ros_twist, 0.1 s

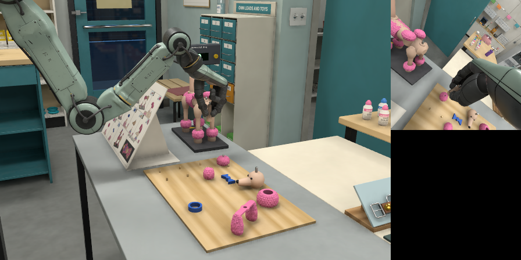R 626 -29 976, 0 -1 -100, 98 19 0, 3, tips 20 44 148, 31 68 150, 8 65 150, -13 50 69. Camera 206 -1209 1327, 29 90 -32, 95 -30 0

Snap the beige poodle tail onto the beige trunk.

twist: {linear: {x: 0.060, y: 0.207, z: 0.174}, angular: {x: 0.02, y: 0.03, z: -0.39}}
gripper: {position: 0.000}
thumb: {thumb_x: 0.000, thumb_y: 0.000, thumb_z: 0.000}
index: {index_x: 0.000, index_y: -0.012, index_z: -0.008}
middle: {middle_x: 0.000, middle_y: 0.000, middle_z: 0.000}
ring: {ring_x: -0.005, ring_y: 0.009, ring_z: -0.003}
